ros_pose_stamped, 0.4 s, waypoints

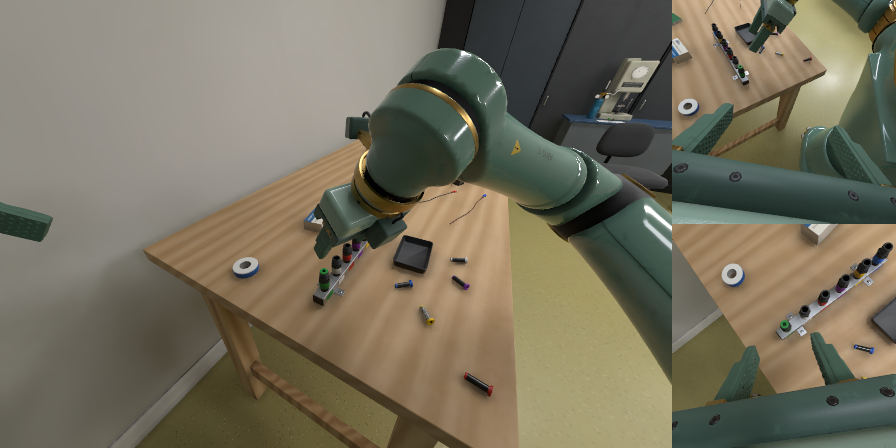R 515 -125 970, 50 15 -85, 28 -96 0, 59. L 406 143 1082, 5 -77 -64, -100 -1 -6, 110. Camera 252 -28 1184, 79 -27 -55, -32 -95 0
right_pose: {position: {x: 0.5146, y: -0.1255, z: 0.9700}, orientation: {x: -0.952, y: -0.135, z: -0.270, w: 0.040}}
right_gripper: {position: 0.0593}
left_pose: {position: {x: 0.4062, y: 0.1427, z: 1.0824}, orientation: {x: 0.635, y: -0.645, z: 0.321, w: 0.279}}
left_gripper: {position: 0.1100}

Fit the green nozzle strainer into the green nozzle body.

finished: true
